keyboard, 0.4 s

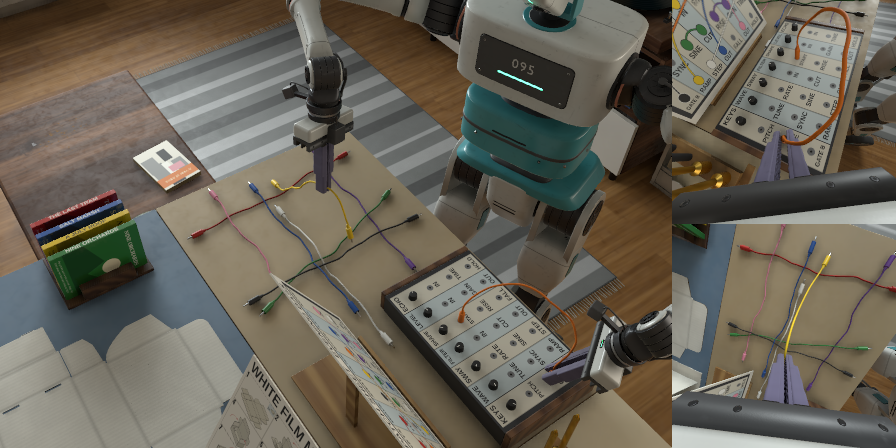R -26 1129 1119, -2 98 -19, 68 15 71, 2. L 410 1246 733, -46 86 22, 43 0 90, 11. Base. Camera 1325, 0 75 67, 100 0 0

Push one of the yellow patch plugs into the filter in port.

R> a1 r67 w1 k9 q13 j2 x2 L> x11
